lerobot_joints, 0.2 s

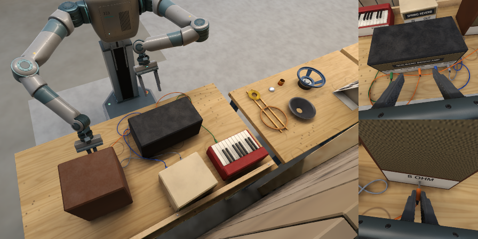R joints 87 44 -117 79 -121 37 60, 813 -391 56, 57 -3 -82, -5 -100 0, 13. L joints 95 20 -101 126 -125 92 110, 577 31 216, 57 2 -82, 4 -100 0, 80. Torso joints 805. Base. Camera 1328 -248 1168, -45 30 -84, 45 89 8
{"right_j1.pos": 87.4, "right_j2.pos": 44.5, "right_j3.pos": -117.1, "right_j4.pos": 78.6, "right_j5.pos": -120.5, "right_j6.pos": 37.1, "right_j7.pos": 59.7, "right_grip.pos": 10, "left_j1.pos": 94.7, "left_j2.pos": 20.1, "left_j3.pos": -100.5, "left_j4.pos": 126.1, "left_j5.pos": -124.9, "left_j6.pos": 91.7, "left_j7.pos": 110.2, "left_grip.pos": 62, "t1.pos": 805.4, "forward.pos": 0.0, "left.pos": 0.0, "turn_left.pos": 0.0}

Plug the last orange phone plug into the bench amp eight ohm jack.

{"right_j1.pos": 87.2, "right_j2.pos": 43.7, "right_j3.pos": -117.0, "right_j4.pos": 76.9, "right_j5.pos": -119.4, "right_j6.pos": 36.5, "right_j7.pos": 58.4, "right_grip.pos": 0, "left_j1.pos": 94.7, "left_j2.pos": 20.1, "left_j3.pos": -100.5, "left_j4.pos": 126.1, "left_j5.pos": -124.9, "left_j6.pos": 91.7, "left_j7.pos": 110.2, "left_grip.pos": 62, "t1.pos": 805.5, "forward.pos": 0.1, "left.pos": 0.0, "turn_left.pos": 0.0}
